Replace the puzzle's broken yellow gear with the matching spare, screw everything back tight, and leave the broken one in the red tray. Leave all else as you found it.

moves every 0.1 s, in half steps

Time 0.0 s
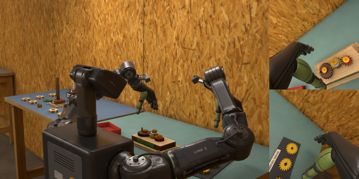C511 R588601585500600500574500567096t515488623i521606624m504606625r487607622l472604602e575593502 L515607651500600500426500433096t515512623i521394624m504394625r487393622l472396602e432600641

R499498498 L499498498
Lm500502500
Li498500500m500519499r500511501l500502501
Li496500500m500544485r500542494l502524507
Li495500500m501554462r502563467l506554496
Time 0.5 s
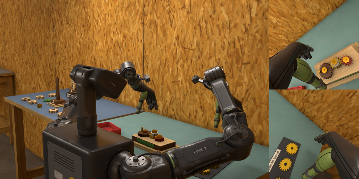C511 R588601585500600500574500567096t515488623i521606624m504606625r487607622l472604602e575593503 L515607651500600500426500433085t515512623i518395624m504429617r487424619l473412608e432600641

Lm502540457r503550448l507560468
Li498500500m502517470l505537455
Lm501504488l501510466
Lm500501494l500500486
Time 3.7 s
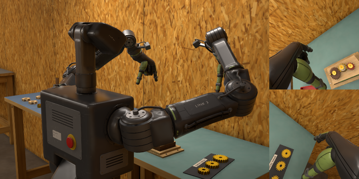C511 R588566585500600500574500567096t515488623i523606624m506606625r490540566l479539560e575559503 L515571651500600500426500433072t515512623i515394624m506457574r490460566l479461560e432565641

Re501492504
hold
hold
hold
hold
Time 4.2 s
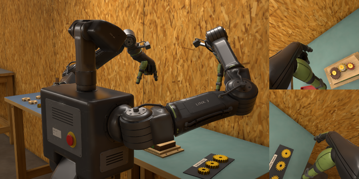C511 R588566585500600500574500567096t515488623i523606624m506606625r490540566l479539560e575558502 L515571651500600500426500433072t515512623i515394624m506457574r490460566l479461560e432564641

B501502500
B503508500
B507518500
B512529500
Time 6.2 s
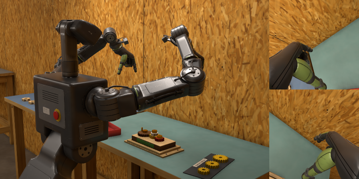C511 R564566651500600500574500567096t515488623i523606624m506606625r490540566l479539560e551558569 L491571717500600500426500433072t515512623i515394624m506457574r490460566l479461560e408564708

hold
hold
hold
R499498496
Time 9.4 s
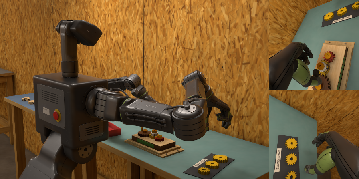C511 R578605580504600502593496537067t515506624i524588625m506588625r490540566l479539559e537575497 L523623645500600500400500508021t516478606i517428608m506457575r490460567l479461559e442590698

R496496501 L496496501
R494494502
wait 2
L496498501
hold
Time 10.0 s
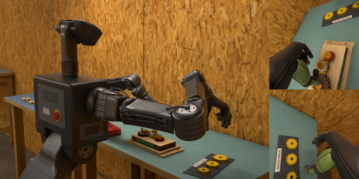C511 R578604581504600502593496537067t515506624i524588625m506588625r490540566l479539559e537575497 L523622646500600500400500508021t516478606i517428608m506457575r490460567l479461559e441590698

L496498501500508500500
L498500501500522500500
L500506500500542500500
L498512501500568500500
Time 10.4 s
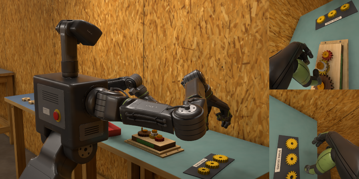C511 R578604581504600502593496537067t515506624i524588625m506588625r490540566l479539559e538575497 L523624646499600500405499532021t516478606i517428608m506457575r490460567l479461559e440591699

L498514501499584498500
L501514502499590498500
L502514499499590498500
R498498499 L501514498499592498500
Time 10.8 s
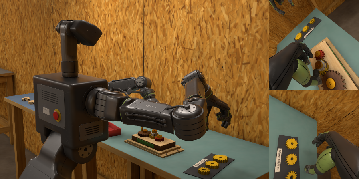C511 R578604581504600502593496537067t515506624i524588625m506588625r490540566l479539559e538575497 L523627646499600500439499579021t516478606i517428608m506457575r490460567l479461559e443593696

L499512498499582498500
L498506499499558498500
L496504499499536498500
L496500501
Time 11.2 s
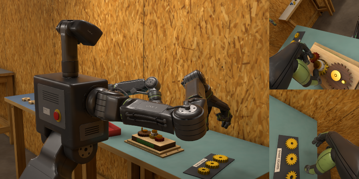C511 R578605580504600502593496537067t515506624i524588625m506588625r490540566l479539559e537575497 L524629645500600499483501598021t516478606i517428608m506457575r490460567l479461559e451594690

L496498501500504500500
hold
hold
L498500501502514499500t500499500i500501500r500500499
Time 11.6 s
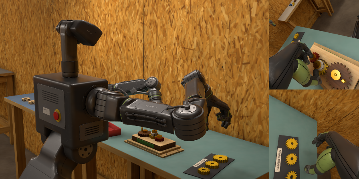C511 R578605581504600502593496537067t515506624i524588625m506588625r490540566l479539559e537575497 L523629645500600499485501599021t516478606i517428608m506457575r490460567l479461559e452594690

L498500501502536499500t501496499i501504499m500500498r500500498l500500499
L498500499500562500500t500498500i500502500m500500499r500500499l500500501e551480460
L497502497500586500500t501496499i501504499m500500498r500499498l500500499
L496502495499598498500t500501501i499499501m500500501r500500501l500500501e572452433
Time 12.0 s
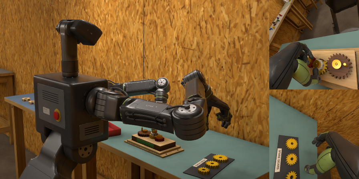C511 R578605581504600502593496537067t515506624i524588625m506588625r490540566l479539559e537575497 L523630645499600499537501593016t517475606i517432607m506456573r490460565l479461559e462591682

L494502495499602498500r500500501e567430430
L496504499501598498500e561434423
L496506501501586498500t500501500i500499500
L496512501500556500500
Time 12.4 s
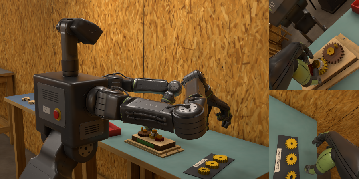C511 R578605580504600502593496537067t515506624i524588625m506588625r490540566l479539559e537574497 L523632645500600500587500549018t517477607i517430608m506457574r490460566l479461560e474579667

L496516499500530500500
L496510499
hold
hold
hold
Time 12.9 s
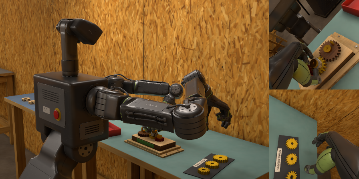C511 R578605581504600502593496537067t515506624i524588625m506588625r490540566l479539559e537574497 L523634645500600500591500542019t517477606i517429608m506456574r490460566l479461560e475580664

Lt501494500i501506500
Lt501492500i501504499
Lt501488496i502511495m500500498r500500498l500500498
Lt500499500i500505500m500500499r499500500l501500500
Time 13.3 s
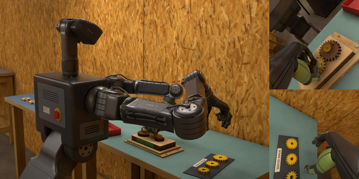C511 R578605581504600502593496537067t515506624i524588625m506588625r490540566l479539559e537574497 L523634645500600500591500542010t517471606i518435606m506456573r490460565l479461559e475580664

Lt500502499i500502500
Lt501490495i502512495m500500499r500500499l500500499
L498498501t502478488i504520487m500500497r501500497l500500497
Lt503474486i505524484m500500497
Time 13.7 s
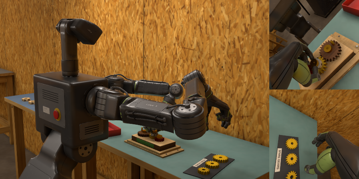C511 R578604581504600502593496537067t515506624i524588625m506588625r490540566l479539559e537574497 L523634645500600500591500542009t518471606i518436607m506456572r490460564l479461558e475580664

Lm500500497r500500497l501499497e505492494
L497500503500490500500t503472484i505527482m500500497r500500497
L496500501500480500500t503472483i505527481m500500497r500500497l501499498
L496500501500474500500m500500497r500500497l500500498
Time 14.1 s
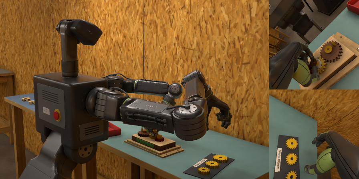C511 R578605581504600502593496537067t515506624i524588625m506588625r490540566l479539559e537575497 L523634645500600500586500551009t516470606i518435608m506456567r491460560l479460554e474579666

L498500501500474500500
L498500499500474500500m500500497r500499498l500500498
L498500499500474500500
L498500499500474500500
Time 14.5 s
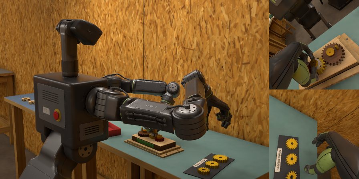C511 R578605581504600502593496537067t515506624i524588625m506588625r490540566l479539559e537575497 L523634645499600500577500564008t513470606i519435608m506456564r491459558l479460552e472581669

L498500499499474498500t509473483m500499498r499499499l500499499
L498500499498484499500
hold
L499500498500496500500t510474483i505527481r500499499l500499499
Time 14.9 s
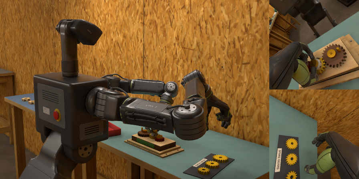C511 R578605581504600502593496537067t515506624i524588625m506588625r490540566l479539559e537575497 L523634645500600500569500572009t513469607i519435608m506455563r490459557l478459552e470581672

hold
hold
L498500499500490500500
L496500501500480500500
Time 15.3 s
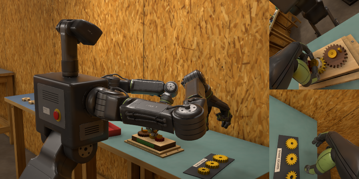C511 R578605580504600502593496537067t515506624i524588625m506588625r490540566l479539559e537575497 L523634645500600500565500576009t517470607i518435608m506455563r490458556l478458551e470581673

L496500501500476500500e491500517
L496500501500476500500t505474484i506526482r500499499
L494500502500476500500
L494500502498478501500
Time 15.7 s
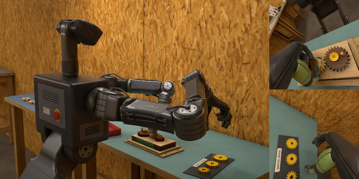C511 R578605580504600502593496537067t515506624i524588625m506588625r490540566l479539559e537575497 L524634645500600500551500586009t519470606i518435608m506455563r490457556l478458551e467582678

L494500500498486501500
hold
hold
L496500501500496500500t503476487i506525484
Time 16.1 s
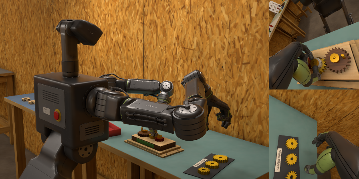C511 R578605581504600502593496537067t515506624i524588625m506588625r490540566l479539559e537575497 L524634645500600500547500588009t519470606i517435608m506455563r490457556l478458551e465582679

L496498501500488500500t502480490i505521487m500499500
L496498501501476502500t501485493i503518490
L497500503501466502500t501487494i503515492e478500523
L495500504500450500500t501489495i499514492
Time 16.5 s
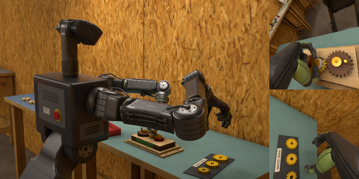C511 R578605580504600502593496537067t515506624i524588625m506588625r490540566l479539559e537575497 L524634645499600500527500596010t518470607i523436608m506455562r490457556l478458551e462582683

L493500506500436500500t503490496e448498551
L497500505500418500500t502491496i499511494e441496553
L497498503500404500500t502492497
L497498503498406499500t501492497i501510495e438470546
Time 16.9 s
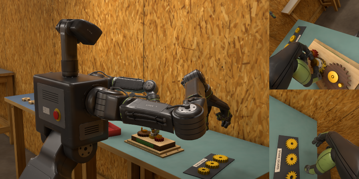C511 R578605581504600502593496537067t515506624i524588625m506588625r490540566l479539559e537575497 L523634646499600500463499593010t519471607i518436608m506454562r490457556l478458551e449581695

Re499504498 L496498501498414499500t500493497e453448533
L496498501500420500500i501509495
L496496499500430500500
L498496499498436501500
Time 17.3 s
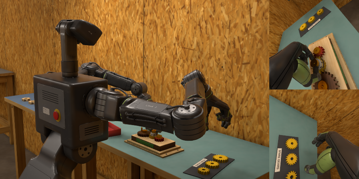C511 R578604581504600502593496537067t515506624i524588625m506588625r490540566l479539559e537575497 L523634646499600500422499563010t519471607i518437608m506454562r490457556l478458551e441569699

L496498499498440501500
L495498497501438502500e505496496
L495498497502430501500e507548502
L496498499502424499500e514552498
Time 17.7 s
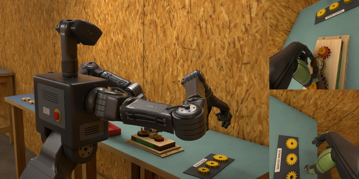C511 R578605581504600502593496537067t515506624i524588625m506588625r490540566l479539559e537575497 L523634646499600500401499511010t518471607i518436607m506454562r490457556l478458551e441569699

L496498501500416500500
L498500499501398502500
L498500499502388501500
L499498498502384501500e584508433
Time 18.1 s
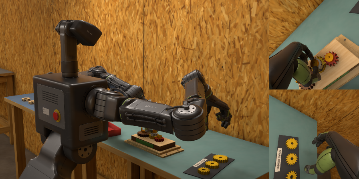C511 R578604581504600502593496537067t515506624i524588625m506588625r490540566l479539559e537576497 L523633646500600499415499447010t518471607i518437607m506454562r490457556l478458551e452573693

L499500498503384503500
L499500498503382503500e576498419
L499498498501384502500e566486420
L500498500501384502500
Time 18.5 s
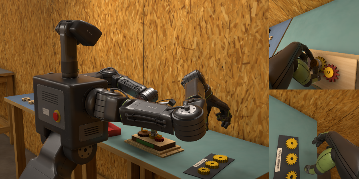C511 R578604580504600502593496537067t515506624i524588625m506588625r490540566l479539559e538576497 L523633645501600499497499400011t517471607i518436607m506454562r490457556l478458551e467573677

Re499496498 L500500500501382502500e547506427
L499500496501384504500e541482427
L501498498501400502500e530480441
L499498498500434500500e518490463
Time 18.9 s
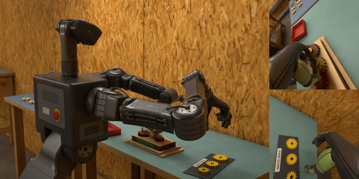C511 R578605580504600502593496537067t515506624i524588625m506588625r490540566l479539559e538575497 L523633645500600500568500427010t518471606i518436607m506454562r490457556l478458551e475572664

L499498498498460501500e513486473
L499500496497470503500e511452461
L499498498498478501500e510440457
L500498500500488500500
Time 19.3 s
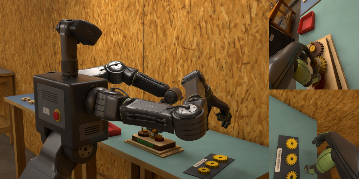C511 R578605581504600502593496537067t515506624i524588625m506588625r490540566l479539559e538575497 L523633645500600500581500442010t518471606i518436607m506454562r490457556l478458551e477563657

hold
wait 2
Lt500497499i501505498
Lt501500500i500501500
Lt500502500i500498500
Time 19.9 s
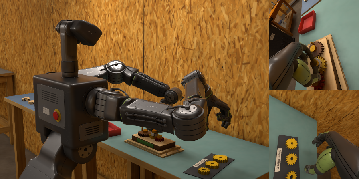C511 R578605580504600502593496537067t515506624i524588625m506588625r490540566l479539559e538575497 L523633645500600500582500443011t518471607i518435607m506454562r490457556l478458551e477563656

Lt500505501i500496500
hold
Lt500503500
L495496497t499501499i499499500m500501504r500501504l500501503
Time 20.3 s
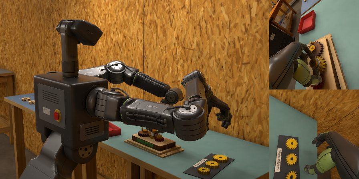C511 R578605581504600502593496537067t515506624i524588625m506588625r490540566l479539559e538575497 L523634645500600500582500443018t518476607i518432607m506455563r490457556l478458551e477563656

Lm500501506r500501503
L496496501500514500500i500499500m500500506r500502506l501502506e498508507
L496498501500536500500m500500506r500501504l500501503e492514521
L494500502498564501500m500501505r500500504l500500503e488522537
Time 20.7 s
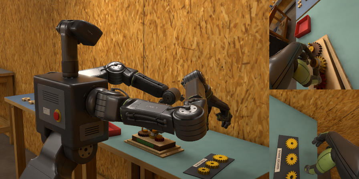C511 R578605580504600502593496537067t515506624i524588625m506588625r490540566l479539559e538576497 L523634645499600500569500428018t517476606i517431607m506456571r490459562l478460556e477564659

L494498502499592498500m500501504r500500503l500500502e479536556
L496498501499610498500e470546567
L499498502499612498500r500500502e465536565
L499496502501612498500m500500501r500500502l501500501
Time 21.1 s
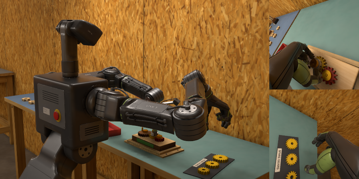C511 R578605581504600502593496537067t515506624i524588625m506588625r490540566l479539559e538575497 L523634645499600499494499400017t517476606i517431607m506456574r490459565l478460558e470572673

L498496501501614498500r500501501
L498496501499614498500r500501501l500501501
L497498503498614499500l500501501
L497498503498614499500e424490567
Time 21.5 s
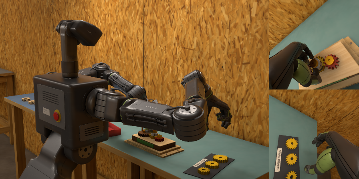C511 R578605581504600502593496537067t515506624i524588625m506588625r490540566l479539559e538576497 L523633646499600499420499441017t517476606i517431607m506456574r490460566l479461559e457568689

L498498501499612498500
L498498501499604498500
L500500500499588498500e454498528
L500498500498576499500
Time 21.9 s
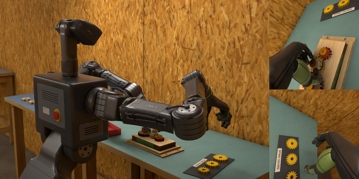C511 R578605581504600502593496537067t515506624i524588625m506588625r490540566l479539559e537575497 L523633646499600501400499503017t517476606i517431607m506456574r490460566l479461560e443567698

L501498502498572499500
L501498502499568498500
L501498502499564498500
L500498500499562498500e504552501
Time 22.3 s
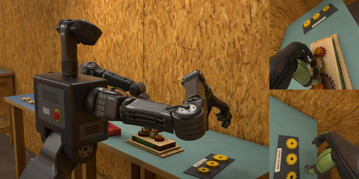C511 R578605581504600502593496537067t515506624i524588625m506588625r490540566l479539559e537575497 L524633646500600500418500557017t517476606i517431607m506456574r490460566l479461560e441569700

Re500500500 L498498501499572498500e511590495
L496500501500580500500e530588481
L498500501502588499500
L498502499501600498500
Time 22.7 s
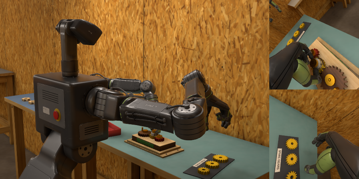C511 R578605581504600502593496537067t515506624i524588625m506588625r490540566l479539559e537575497 L523634646499600500467500595017t517476606i517431607m506456574r490460566l479461560e446584696

L499498496499610498500
L497498497501614498500e592494422
L497500497501616498500
L496500499502614499500e582462404
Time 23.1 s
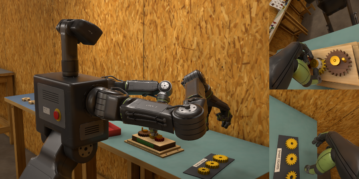C511 R578605580504600502593496537067t515506624i524588625m506588625r490540566l479539559e537575497 L523634645500600498551502586017t517476606i517431607m506456574r490460566l479461560e464585680

L496498499502610499500
L497494503503588497500
L496496501504562499500
L495498504504532499500
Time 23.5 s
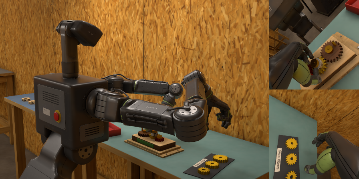C511 R578605580504600502593496537067t515506624i524588625m506588625r490540566l479539559e538576497 L523633644500600499590501544017t517476606i517431607m506456574r490460566l479461560e475580665

L497498503502510499500
hold
hold
L498500499t500495500i500504500
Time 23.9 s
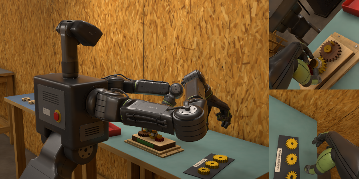C511 R578605581504600502593496537067t515506624i524588625m506588625r490540566l479539559e538576497 L523633645500600500591500542017t517476606i517431607m506456574r490460566l479461560e475580664

hold
L496500499i500504500
Lt500498500i500505500
Lt500502500i500500501
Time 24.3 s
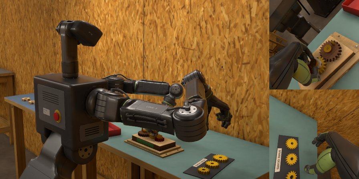C511 R578605581504600502593496537067t515506624i524588625m506588625r490540566l479539559e538576497 L523634645500600500591500542011t517472606i517435608m506456574r490460566l479461560e475580664

L496498501500496500500t500500499i500502499m500500499r500500499l500500499
L498498501500476500500t500496498i501505497m500500497r500500497l501500497
L498500501500450500500t500494498i501507497e486504529
L497498503500420500500m500500497r500500497l501499497
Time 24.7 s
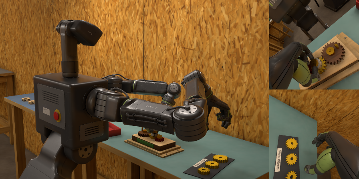C511 R578604580504600502593496537067t515506624i524588625m506588625r490540566l479539559e538576497 L523634645500600500576500565010t517471606i518436607m506456572r490460564l479461557e473581668

L499498502500398500500t501493498i501508497m500500497r500500497l501500497e442508584
L497498505500388500500m500500497r500500497l500500498
L497496505500386500500m500500497r500500497l500500498
L497498503498384501500m500500497r500500497l500500498e413502580
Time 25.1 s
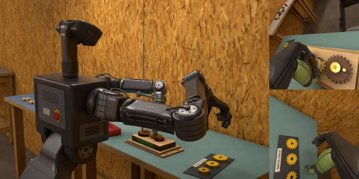C511 R578605581504600502593496537067t515506624i524588625m506588625r490540566l479539559e538576497 L524634645499600501502499600009t517470606i518436607m506456568r491460560l479461554e458583687

L495498504498388499500
L494496502498400499500m500500497r499499498l500499498e430464552
Re499502498 L496496499500414500500
L496496499500420500500
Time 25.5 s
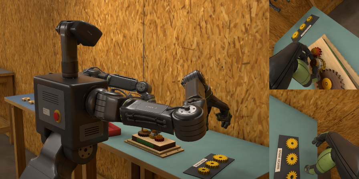C511 R578604581504600502593496537067t515506624i524588625m506588625r490540566l479539559e537576497 L524634646499600501435499576009t517470606i518436608m506456564r490460558l479460552e444576698

L496496499499428498500m500499498r500499499l500499499
L496496499498434499500
L493498498498438501500e499484498
L493498498501434502500r500498499l500499500e502530501
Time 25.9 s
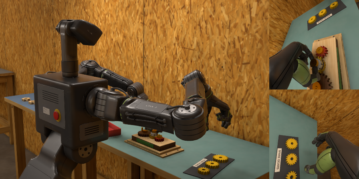C511 R578605581504600502593496537067t515506624i524588625m506588625r490540566l479539559e537575497 L523634646500600500409500540010t517470606i518436608m506455563r490459557l478459551e440566700

L496498499501422502500e510552499
L496498499501416502500
L496498499502404501500
L498498499502392501500
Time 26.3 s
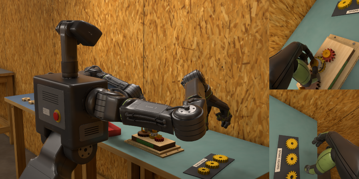C511 R578604581504600502593496537067t515506624i524588625m506588625r490540566l479539559e537576497 L523634646500600499405500467010t517471606i518436608m506455563r490457556l478458551e446574697

L498500499501386502500
L498500499501384502500e583516429
L498500499503384503500e580502424
Re502498499 L499500498503384503500e573486417
